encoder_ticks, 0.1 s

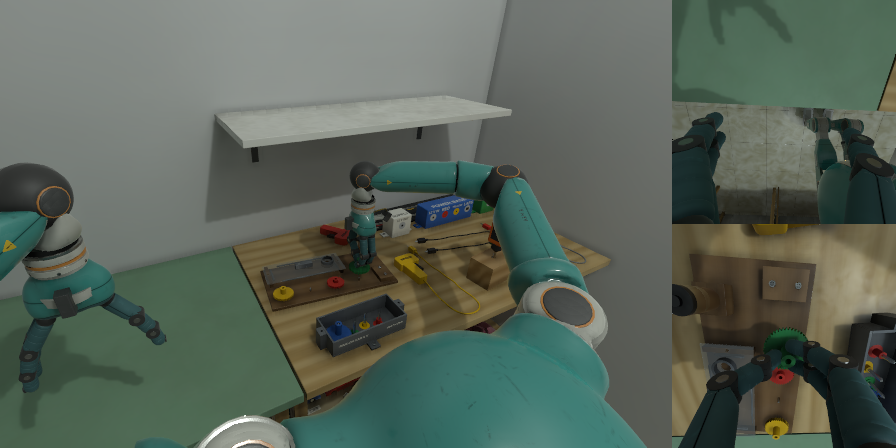R joints 133 67 -91 90 -74 85 51, 578 -189 80, 1 1 -100, -100 0 -1, 3, tips 0 -10 145, 12 10 146, -12 10 146. L joints 155 112 -86 121 -60 112 -44, 361 361 221, 0 0 -100, 0 -100 0, 126, tips 0 75 145, 12 -74 147, -12 -74 147. Torso joints 292. Base. Camera -94 239 617, 78 -41 -48, -46 -89 2
3564,2809,1007,3077,1210,3015,2623,3,0,-10,145,12,10,146,-12,10,146,3813,3320,1065,3424,1369,3324,1553,126,0,75,145,12,-74,147,-12,-74,147,292,0,0,2048

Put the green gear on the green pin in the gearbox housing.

3578,2819,1017,3139,1221,3020,2678,0,0,-3,142,12,4,144,-12,4,144,3813,3320,1065,3424,1369,3324,1553,126,0,75,145,12,-74,147,-12,-74,147,292,0,0,2048
